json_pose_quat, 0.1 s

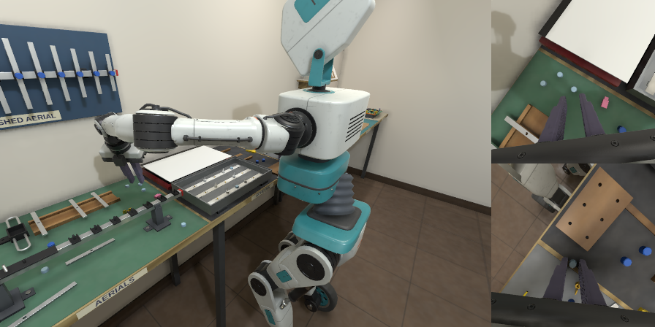R 307 -249 815, 0 0 -100, 87 50 0, 22. L 558 416 871, 24 -29 -93, -77 -64 0, 26. Base. Camera -232 754 1306, 56 -71 -42, -78 -63 3
{"right": {"position": [0.307, -0.249, 0.815], "rotation": [0.000, 0.502, 0.865, -0.001], "gripper": 0.022}, "left": {"position": [0.558, 0.416, 0.871], "rotation": [0.079, 0.888, -0.419, 0.174], "gripper": 0.026}, "base": [0.000, 0.000, 0.000]}

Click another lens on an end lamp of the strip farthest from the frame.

{"right": {"gripper": 0.000}}
